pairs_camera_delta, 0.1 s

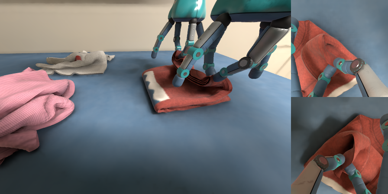R 98 -129 288, 0 79 61, 18 60 -78, 1, tips 0 2 121, 76 0 122, 0 16 121, -75 0 122. L 126 -34 166, 0 80 61, 19 60 -78, 0, tips 0 -3 120, 75 0 121, 0 -16 121, -75 0 122. Base. Head 9 37. Camera 147, 0 -80 -61

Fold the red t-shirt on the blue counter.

R: position x=-8 y=+2 z=+0 grip=-1 thumb thumb_x=+0 thumb_y=+22 thumb_z=-19 index index_x=+0 index_y=+0 index_z=+0 middle middle_x=+0 middle_y=-34 middle_z=-25 ring ring_x=+0 ring_y=+0 ring_z=+0 | L: position x=-8 y=+2 z=+0 rotation rx=+0.0 ry=+0.0 rz=+0.1 thumb thumb_x=+0 thumb_y=-20 thumb_z=-18 index index_x=+0 index_y=+0 index_z=+0 middle middle_x=+0 middle_y=+32 middle_z=-24 ring ring_x=+0 ring_y=+0 ring_z=+0 | base forward=+0 left=+0 turn_left=+0.0
